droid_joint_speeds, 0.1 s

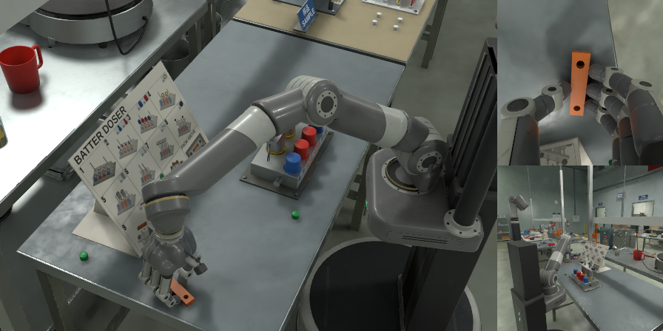R joints -23 51 31 59 -51 91 -30, 610 432 844, 0 0 -100, 61 79 0, 21, tips 0 -25 176, 30 20 178, 0 19 178, -30 18 178. Torso joints 574. Base. Camera 371 1246 2017, 7 -72 -69, -99 -13 3

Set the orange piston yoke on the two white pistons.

[0.00, 0.00, 0.00, 0.00, 0.00, 0.00, 0.00, 0.96, 0.000, 0.045, -0.024, 0.000, -0.015, -0.008, 0.000, -0.015, -0.008, 0.000, -0.025, 0.002, 0.000, 0.000, 0.000, 0.00]
